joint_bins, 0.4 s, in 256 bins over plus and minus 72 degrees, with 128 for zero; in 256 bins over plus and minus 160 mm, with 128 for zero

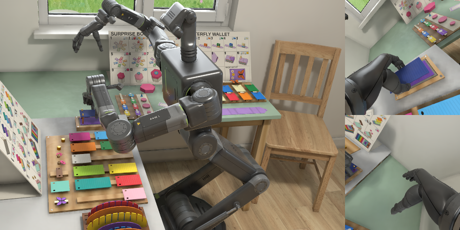R joints 100 99 -59 122 -88 84 -155, 368 -430 255, 0 0 -100, 100 0 0, 96, tips 15 -12 123, 21 106 124, 4 106 125, -13 107 122, -28 104 102. L joints 78 2 -75 93 75 -67 -8, 378 -189 59, 0 -1 -100, 7 100 -1, 52, tips 15 -13 124, 23 -80 126, 6 -80 125, -10 -43 56, -22 -42 51. Torso joints 192. Base. Camera 711 1493 1060, -33 -80 -50, -94 33 10

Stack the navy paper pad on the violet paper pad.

128 128 128 128 128 128 128 255 128 128 128 128 128 128 128 128 128 128 128 128 128 128 128 128 128 128 128 128 128 128 98 127 129 129 129 127 129 128 128 128 128 128 128 128 128 128 128 128 128 128
